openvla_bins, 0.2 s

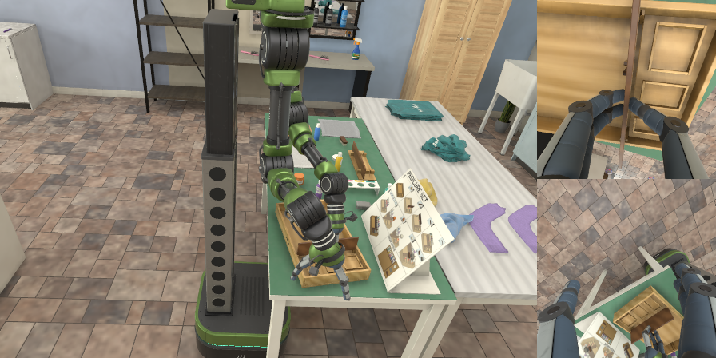R 140 283 1018, -7 83 56, -89 -31 35, 126, tips 0 -75 146, 12 74 147, -12 74 147. L 223 233 1397, -8 77 63, 20 63 -75, 0, tips 0 9 144, 12 -8 146, -12 -7 146. Base. Camera 1866, 7 -83 -56

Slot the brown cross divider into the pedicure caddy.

128 128 128 128 128 128 255 128 128 128 128 128 128 128 128 128 128 130 129 128 128 128 0 128 128 128 128 128 128 128 128 128 128 128 128
